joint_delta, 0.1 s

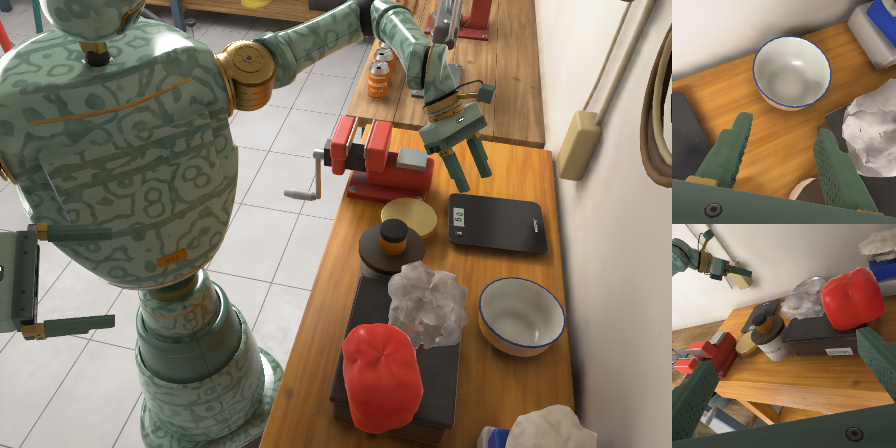R joints 40 22 3 131 -123 108 -29, 384 -112 363, 23 94 -26, 91 -30 -28, 110. L joints 69 104 -56 123 97 -71 -126, 416 499 276, 64 12 -76, 15 -99 -2, 50. Torso joints 417. Camera 881 -85 878, -59 37 -72, 53 85 1

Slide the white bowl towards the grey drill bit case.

R500500500499500500499500 L471440469428419544553493
